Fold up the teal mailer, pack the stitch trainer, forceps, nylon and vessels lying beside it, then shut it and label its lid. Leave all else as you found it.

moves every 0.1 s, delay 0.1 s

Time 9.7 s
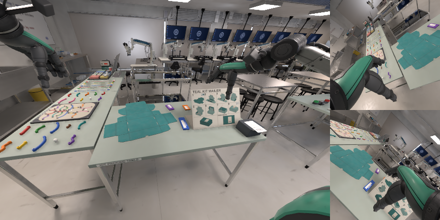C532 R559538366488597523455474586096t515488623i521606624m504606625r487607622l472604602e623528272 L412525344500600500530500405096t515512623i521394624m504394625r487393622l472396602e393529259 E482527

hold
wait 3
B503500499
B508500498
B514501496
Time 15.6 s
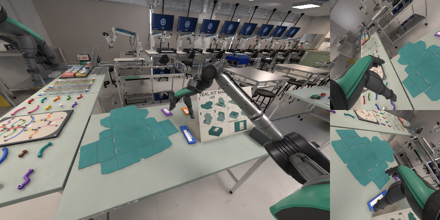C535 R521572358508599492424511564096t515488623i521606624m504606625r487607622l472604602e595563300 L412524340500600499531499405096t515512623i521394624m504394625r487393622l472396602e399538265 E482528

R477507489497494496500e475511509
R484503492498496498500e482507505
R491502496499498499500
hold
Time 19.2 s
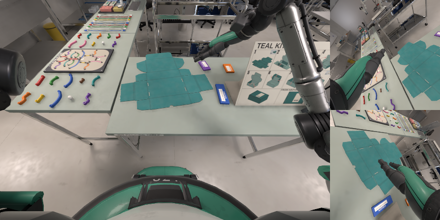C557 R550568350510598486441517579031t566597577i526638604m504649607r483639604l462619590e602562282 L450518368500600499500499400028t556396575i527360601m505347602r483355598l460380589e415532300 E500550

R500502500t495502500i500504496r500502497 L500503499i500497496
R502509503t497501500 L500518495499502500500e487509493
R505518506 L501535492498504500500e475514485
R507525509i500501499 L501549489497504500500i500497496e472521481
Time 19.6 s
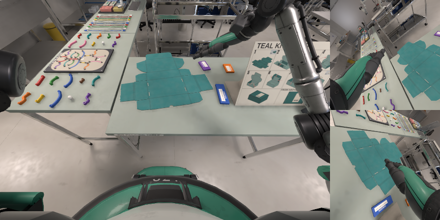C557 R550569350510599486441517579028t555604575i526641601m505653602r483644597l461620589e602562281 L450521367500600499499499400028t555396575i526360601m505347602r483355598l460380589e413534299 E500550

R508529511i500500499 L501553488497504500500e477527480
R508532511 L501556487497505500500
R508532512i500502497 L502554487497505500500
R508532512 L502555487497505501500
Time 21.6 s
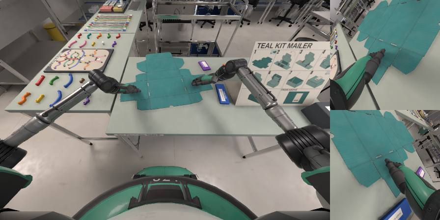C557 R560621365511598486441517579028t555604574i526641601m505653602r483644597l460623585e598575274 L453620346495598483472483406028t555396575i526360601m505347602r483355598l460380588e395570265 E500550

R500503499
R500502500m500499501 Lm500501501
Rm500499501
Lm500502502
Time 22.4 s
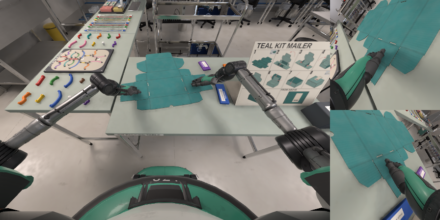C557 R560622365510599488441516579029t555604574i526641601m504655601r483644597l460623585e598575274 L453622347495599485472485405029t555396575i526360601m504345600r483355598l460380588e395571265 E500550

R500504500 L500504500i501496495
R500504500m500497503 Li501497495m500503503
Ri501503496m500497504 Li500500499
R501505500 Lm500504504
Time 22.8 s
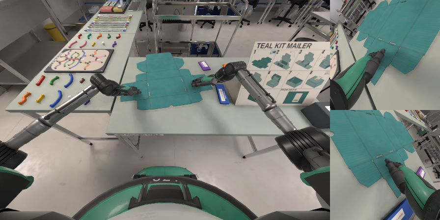C557 R560622365510599488441515579029t555604574i526641601m504654600r483644597l460623585e598575274 L453622347496599486472485405029t555396575i527358599m504345600r483355598l460380588e395571265 E500550

Ri501503495 Lm500504505
R500504500i501503495m500496505 Li500496495m500504505
Ri501503494 Li500496494
Ri500500499 Li500496494m501505505
R500505499 L499504499497501501500i500500499
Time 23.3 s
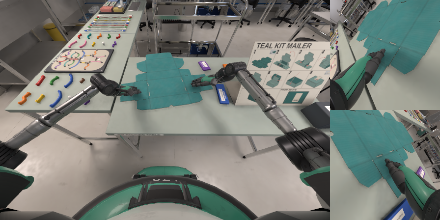C557 R560623365510599489441515579029t555604574i527642599m504655601r483644597l460623585e598576274 L453622347496599486472486405029t555396575i526359600m504345601r483355598l460379588e395571265 E500550

R500507492497500499500 L498506498496502501500m501505506
R501508484496500499500i500502497m500496504 L496507494495504501500
R501508474496499499500i501504495m501496505 L492507488496507501500i501497497
R502506466496498498500i501503495m502494507 L488506483496511501500m501507508
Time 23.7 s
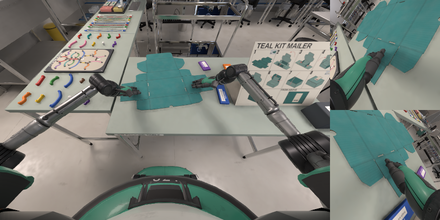C557 R560623362509599489441514580030t555604574i525641600m502656598r483644597l460623585e599576271 L452623346495599486468485406030t555396575i526359600m504344598r483355598l460379588e394571264 E500550

R502505462496497498500i502503496m503493509 L486505480496513501500i501498497m502509510
R502505461496497498500i502502496m504492509r500499501 L486505478495514501500i501498497
R502505462496496498500i502502496m504492509r499500500 L486505477495514502500i500499497m502510511
R502505462496495498500i501499499m504491510r500499501 L487505476496514502500i500499496
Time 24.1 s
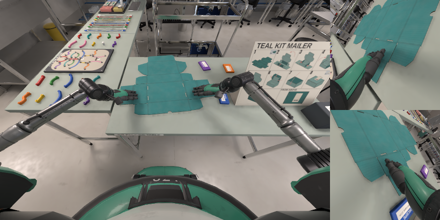C557 R561624347509599489439514578031t555604574i527643598m502657597r483644597l460623585e607576260 L447623339492599487452485413031t555396575i527357598m503343598r483355597l460379588e388566258 E500550

R503504462496494498500i501501497m504490511r500501500 L488505474496513502500m502511512
R504504462496494498500i500502496m504489512 L489504473495512501500i500499497m503512513
R506504462496493498500i500503495m504489512 L491504472495511502500i500499500
R506504462496492498500i500503494m504489512 L492504472496510502500i500502503m504513514
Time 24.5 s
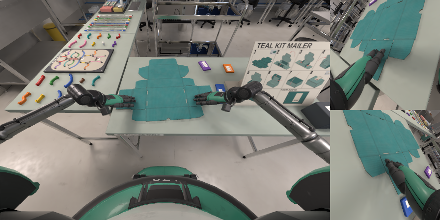C557 R562623333510599490434514574030t555604574i527643598m503656598r482645597l460623585e615572249 L442623329490599489438485423031t555396575i527356594m503344599r483355597l460379588e382558252 E500550

R506504462496492498500i500502497m504488512 L492504472496510502500i500501502m504513514
R506504462496492498500m504488512 L491505472496511502500m504513514
R507504462496492498500m504487513 L491505472495511502500m503513513l500498497
R507505462496492498500i500502498 L493505472495511503500m503512512
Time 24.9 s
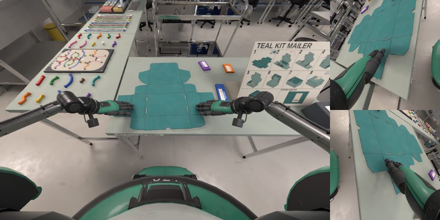C557 R564623319511599492427514567029t555604574i527643598m504654601r482645597l460623585e622561240 L440623319489599492428486432030t555396575i527356596m504345601r483355597l460379588e377549246 E500550

R510505465496493498500i500501498 L496505474496511503500
R512505467496494498500i500502498m503487512 L499506475496511503500m504513512
R513505473496495497500i500502497e508419529 L503506479495509503500
R513505478495496497500i500502498m503487513e498422537 L507505485495507503500m505513512
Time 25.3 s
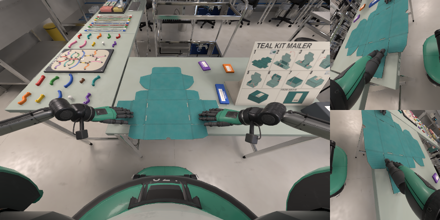C557 R568623307511599493422513561029t555604574i527643598m504654601r482645597l460623585e629540238 L439623310488599493419486443030t555396575i527356596m503346601r483355597l461379588e374540243 E500550

R518503482495497497500i500502497m505487513e493448522 L509506488496506503500
R518503483495497497500e494469509 L511506489496506504500m506512512
R522504480496497497500i500501499m503486514 L514506487495506504500m507511511
R525504478496497497500i500499501 L517505486495507504500m508512512
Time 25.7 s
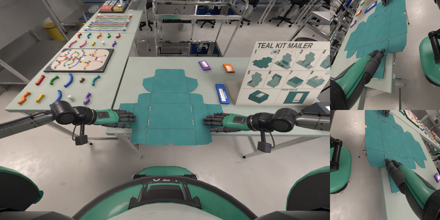C557 R574623301511599493420513558031t555604574i527645595m506655600r482645597l460623585e628514247 L443622307488599495415487448029t555396575i527356596m501348603r483355597l461379588e375539242 E500550

R520504484m501486514 L512506489m509511510
Ri500499501m501485515 L505506493496504505500
Rm500485516 Lm510510509
R505504497496499496500m500484516
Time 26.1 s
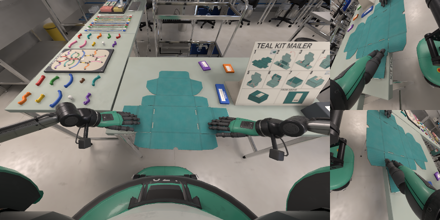C557 R578623297511599493419513557030t555604574i527644597m506655600r482645597l460623585e627508246 L447622304487599495413487452029t555396575i527356596m502348604r483355597l461379588e375542243 E500550

L500506496495502504500m510510509
Rm500486514
Rm500485515 Lm511509509
R506504496 L500506495
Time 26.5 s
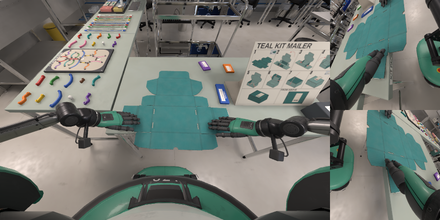C557 R578623297511599494418513556030t555604574i527644597m505655601r482645597l460623585e627508246 L447622304488599495413487452029t555396575i527356596m502349604r483355597l461379588e375542243 E500550

R506503490495501496500 L503506492496498504500
R505502483495502497500m501486514 L506506487496494504500m512508508
R507502476495500497500 L503505480495499505500
R508503473495497496500 L499505476496507505500m509508508
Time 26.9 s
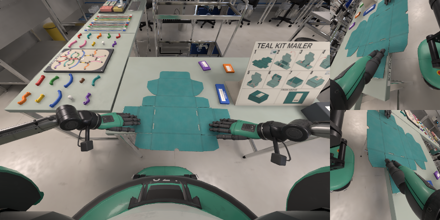C557 R578623293510599493420513558030t555604574i527644597m501654601r482645597l460623585e626505246 L449622302488599494417487446030t555396575i527356596m506347602r483355597l461379588e375541242 E500550

R508503479m505486513 L498505480496509504500m508510509
hold
R505503495495498497500 Lm506510509
Rm507484514 Lm505510509
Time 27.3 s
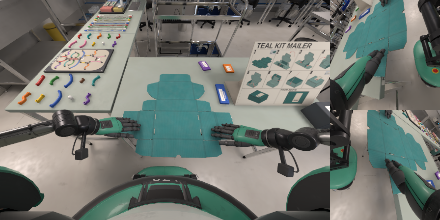C557 R579623287511599493419513557030t555604574i527644597m499654601r482645597l460623585e625502245 L448622297487599494413486452030t555396575i527356596m507346601r483355597l461379588e374536241 E500550

Rm508484514
R506502495 L499503497m504509509
R505496496m509484514 L500491498m504510510
R503489496m509483515 L502477501497502504500m503510510
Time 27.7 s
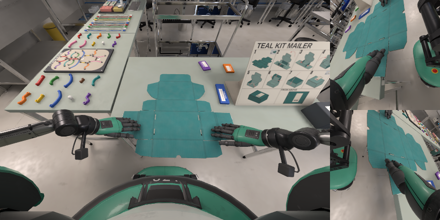C557 R579623287511599493419513557029t555604574i527644597m500652603r482645597l460623585e625503243 L448622296487599493413486453030t555396575i527356596m507347602r483355597l461379588e374536241 E500550

R500482496496497497500m509485513 L501471516499505501500m502508508
R496479495498496499500 L499476532500508496500m496496496
R490483492500494502500m501501500 L495489544501510493500m495492492
R486492488501492505500m495511491 L493501549502511492500m495491492
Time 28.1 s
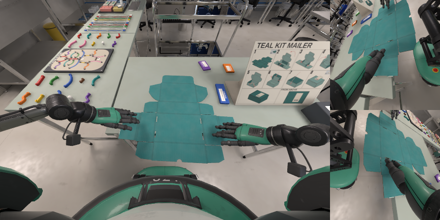C557 R577616286512599492417514553021t555604574i527644597m511636617r482645597l460623585e624498239 L448612305489599494409487460026t555396575i527356596m509354609r483355597l461379588e374537242 E500550

R485500487502491506500m494514489 L492508551502511491500m497495495
R485504487502491507500m495512489 L492510551502511491500
R485506486502491507500m498507493 L493510551503512491500
R485507486503491507500 L493510551503512491500m500501500
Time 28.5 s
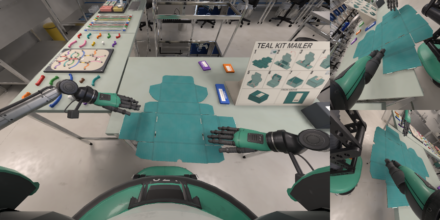C557 R571616280504600496410505542028t555604574i527644597m505651605r482645597l460623585e626502232 L445615326502600497403501475029t555396575i527356596m505349605r483355597l461379588e380554250 E500550

R485507486503492507500m500502498 L492511552503511491500m500501500
R485508487502492506500 L492512551503511491500m500497496
R486512487502493505500 L494517547503510491500m500495494
R488516489502494504500 L496523542503508491500
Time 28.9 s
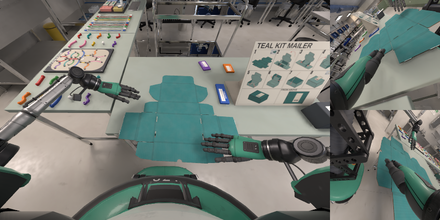C557 R564619275495600500405495531030t555604574i527644597m504654602r482645597l460623585e628509228 L443619347516599500402516492027t555396575i527356596m505352608r483355597l461379587e393567266 E500550

R493517493502497503500 L500529529502504492500
R497517497 L502531516502500494500
R500518499500500500500 L501524506m500501500
R500518499 Lm500497496
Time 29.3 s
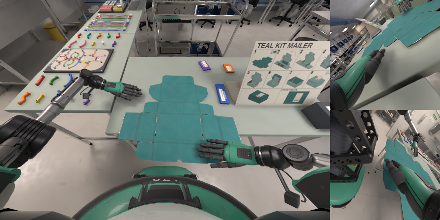C557 R561626272491600502404491527030t555604574i527644597m504654602r482645597l460623585e629516230 L444631358527596501404527497028t555396575i527356596m505350606r483355597l461379587e408571280 E500550

R500518500
R500518501m500500499 L500501499m500496494
R500513501m500499501r500501499 L511502500500501499500m500496494
R501506500r500501499 L524502502499502498500
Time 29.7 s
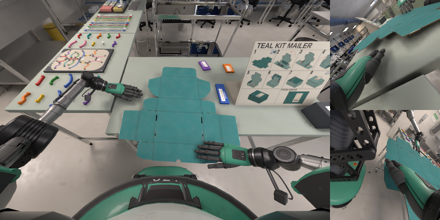C557 R561633273491600501404491527030t555604574i527644597m504654601r483646597l460623585e630523233 L444632358527596502404527497028t555396575i527356596m505349605r483355597l461379587e409571280 E500550

L534502502499501497500m500497495e511503505
Rr499499501 L536501501m500501500
L536501500500500499500
Rm500499501 L536501499500500499500m500501501
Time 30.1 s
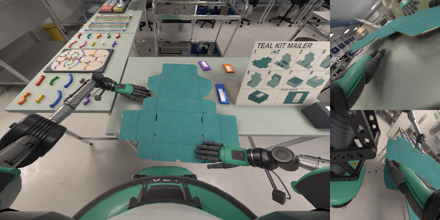C557 R561634273491600501404491527030t555604574i527644597m505654601r483647595l460623585e630524233 L458633358530595501405530498028t555396575i527356596m505350606r483355597l461379587e413573282 E500550

L535501499500500499500m500497496
Rr499498501 L534501499m500496495
Rm500499501r499498502 L533501500
Rr500496503 L530501500m500496494l499497496
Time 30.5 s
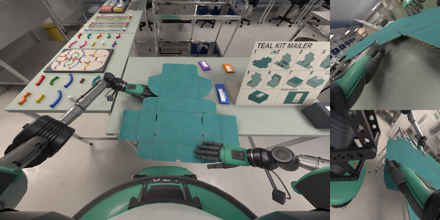C557 R561634273491600502404491527030t555604574i527644597m505654601r482646595l460623585e630524233 L472633358531595500405531498028t555396575i527356596m505350606r483355597l460378587e417576282 E500550

L520500500m499496494
L509500500m499496494
Rr499499501 Lm500495493
Rr499500500 Lm500496495
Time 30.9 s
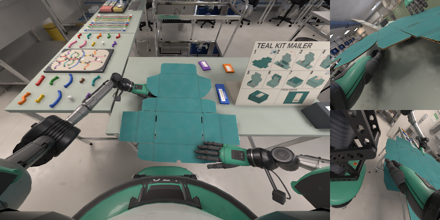C557 R561634273491600502404491527029t555604574i527644597m505653602r483645596l460623585e630524233 L479633358531595500405531498029t555396575i527356596m504348604r483355597l460377585e421577283 E500550

Rr499500501 Lm500498497
Lm500498497
R498497501500500501500r499499502
R491489503501498504500r500497504 Lm500498497
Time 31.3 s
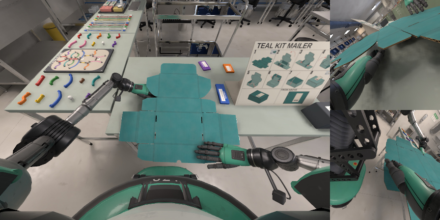C557 R561634273491600502404491527029t555604574i527644597m505653602r482645596l460623585e630524233 L479633358531595500405531498029t555396575i527356596m504348604r483355597l460377585e421577283 E500550

R484484510502498506500r500496505 Lm500498498
R477483522502502505500r500499501
R472484533502507504500r500502498 Lm500497497
R470486540501509503500 Lm500497496
